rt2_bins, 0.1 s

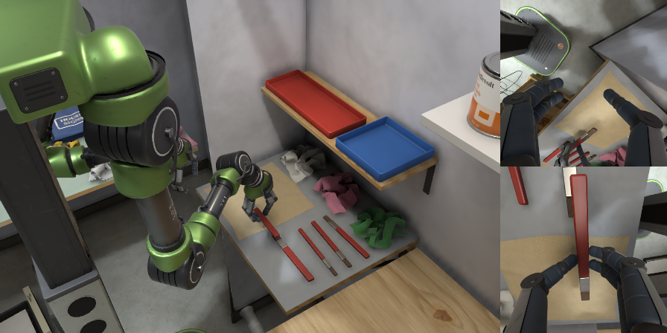R 430 17 952, 0 -1 -100, -100 -1 0, 14, tips 0 -17 145, 12 15 146, -12 14 147. L 292 225 1002, 8 -1 -100, 83 56 6, 59, tips 0 39 145, 12 -38 147, -12 -38 147. Base. Camera -50 -884 1997, 35 68 -64, 86 -50 -7

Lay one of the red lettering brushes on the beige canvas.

0 131 139 128 128 128 128 255 128 128 128 128 128 128 128 128 128 128 128 128 128 128 128 134 128 128 128 128 128 128 128 128 128 128 128 128
